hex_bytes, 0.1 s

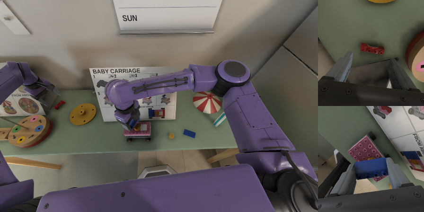R -121 482 233, 0 100 0, 44 0 90, 63. L -629 540 412, -11 99 5, -42 0 -91, 76. Base. Camera 617, 0 83 55, 100 0 0

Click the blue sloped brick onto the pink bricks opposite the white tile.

8407DE8047F97FE72073B80080080080080080031E800800800
